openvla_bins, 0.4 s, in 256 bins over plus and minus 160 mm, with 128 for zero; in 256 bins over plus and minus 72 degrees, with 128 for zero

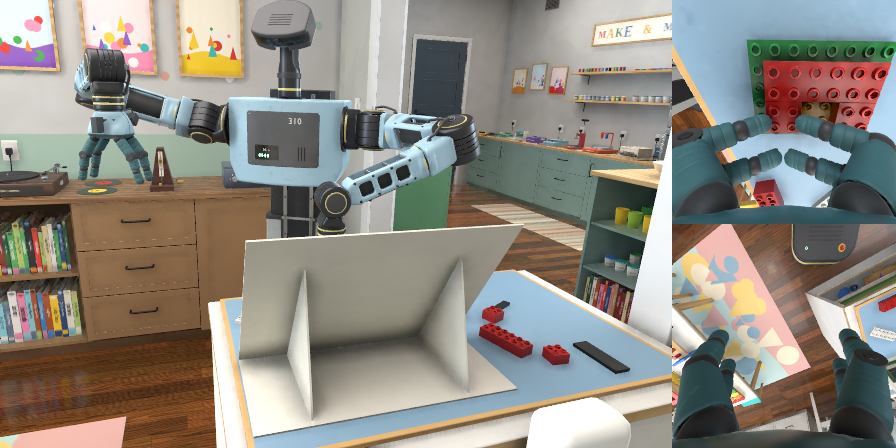R -472 -106 1002, -3 96 28, 98 8 -16, 112, tips 19 -66 131, 19 66 131, -19 66 131, -19 -66 131. L -13 161 1020, -3 96 28, 8 28 -96, 20, tips 19 17 109, 19 -19 109, -19 -9 105, -19 8 105. Base. Camera 460, 3 -96 -27

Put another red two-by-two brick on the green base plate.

128 128 128 128 128 128 255 128 128 128 128 128 128 128 128 128 128 128 128 128 123 126 128 128 128 58 128 136 131 128 117 132 128 125 128 128 130 128 128 128 128
